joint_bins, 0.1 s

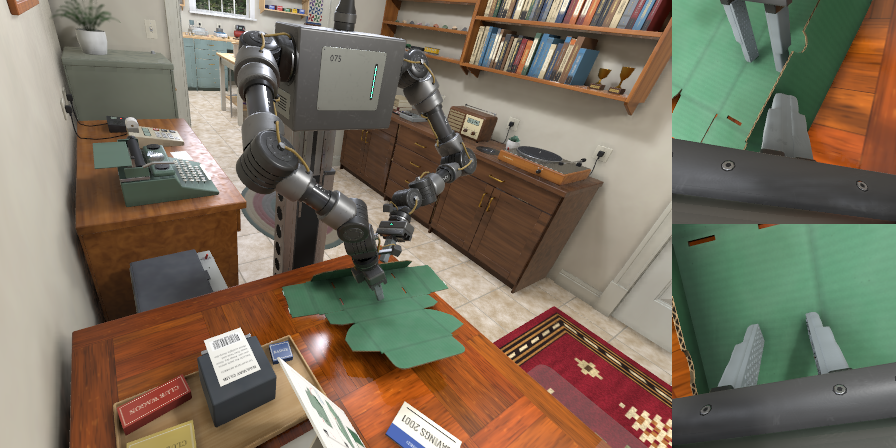R joints 67 18 -112 83 -35 -9 66, 482 -42 18, 5 41 -91, 99 -11 0, 41. L joints 30 34 -83 110 -3 -39 8, 412 30 63, 46 -61 -65, -87 -16 -47, 0. Torso joints 830. Base. Camera 1027 -567 668, -72 47 -52, 48 87 13

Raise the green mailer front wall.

128 128 128 128 128 128 128 97 123 129 127 133 134 125 122 0 128 128 128 128
